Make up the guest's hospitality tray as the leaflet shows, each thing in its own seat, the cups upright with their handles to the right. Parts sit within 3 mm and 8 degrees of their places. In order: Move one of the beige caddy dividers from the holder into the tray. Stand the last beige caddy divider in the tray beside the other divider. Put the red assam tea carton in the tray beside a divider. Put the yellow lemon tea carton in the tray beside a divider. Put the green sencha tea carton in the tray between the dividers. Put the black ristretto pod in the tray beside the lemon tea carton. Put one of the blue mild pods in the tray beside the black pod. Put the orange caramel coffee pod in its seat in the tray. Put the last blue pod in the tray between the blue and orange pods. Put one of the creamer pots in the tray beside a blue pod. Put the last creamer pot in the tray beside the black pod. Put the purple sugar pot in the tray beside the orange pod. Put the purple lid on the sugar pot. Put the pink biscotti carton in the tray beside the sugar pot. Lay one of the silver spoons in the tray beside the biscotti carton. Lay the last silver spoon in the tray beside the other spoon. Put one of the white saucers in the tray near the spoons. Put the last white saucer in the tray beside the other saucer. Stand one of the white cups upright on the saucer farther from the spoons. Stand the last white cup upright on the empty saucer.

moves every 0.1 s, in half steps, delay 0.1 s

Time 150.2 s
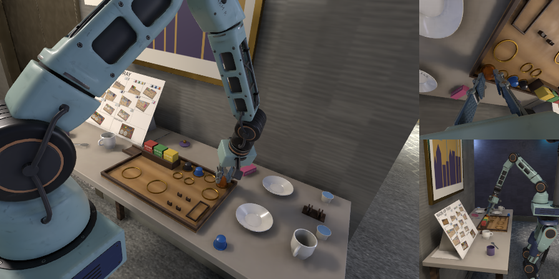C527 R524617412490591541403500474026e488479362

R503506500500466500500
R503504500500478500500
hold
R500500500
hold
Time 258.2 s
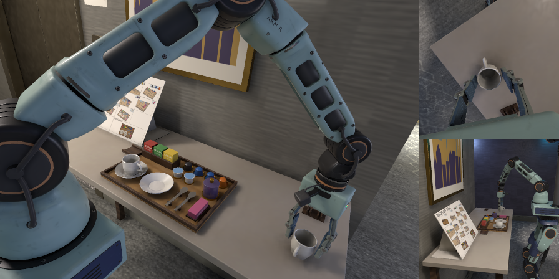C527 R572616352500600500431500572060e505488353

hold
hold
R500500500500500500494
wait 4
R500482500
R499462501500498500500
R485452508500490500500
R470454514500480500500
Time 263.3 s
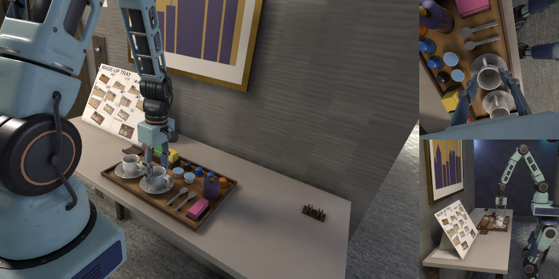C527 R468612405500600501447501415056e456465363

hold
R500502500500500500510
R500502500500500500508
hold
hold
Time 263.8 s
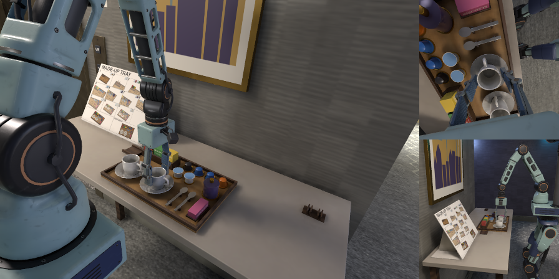C527 R468613405500600500447500415064e456465364

R500496500
R500480500
R500464500500500500540
R499448499500500500540
R500438497500500500540
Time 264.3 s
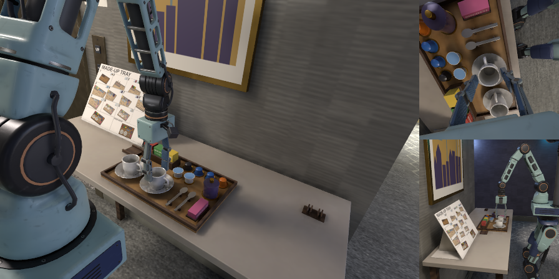C527 R468607405500600501447501415067e455463361

R499424493500500500540
R495414486499500501540
R491418476499500501540
R490432466499500501528
R489460464
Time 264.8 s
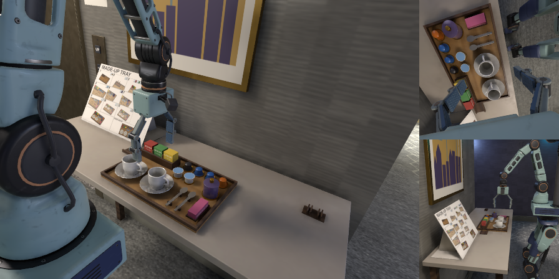C527 R467586401500600501447501416131e449455342

R490488468
R494500481
hold
hold
hold
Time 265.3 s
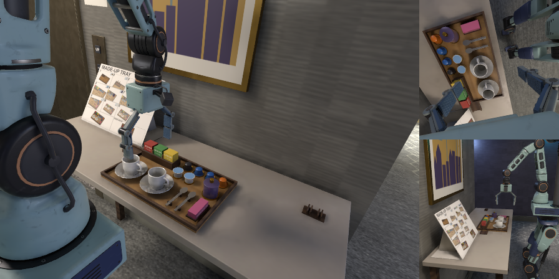C527 R465583395500600500447500415138e445453333

hold
hold
hold
hold
hold
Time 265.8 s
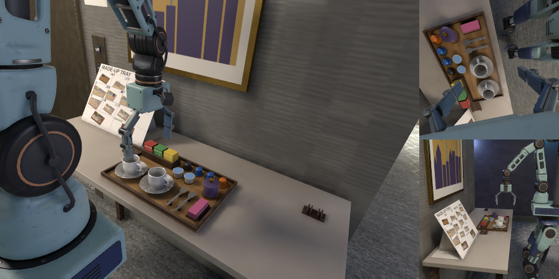C527 R465583395500600500447500415138e445453334

hold
hold
hold
hold
hold
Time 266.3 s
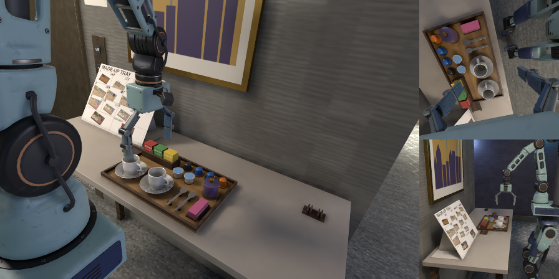C527 R465583395500600500447500415138e445453334

done
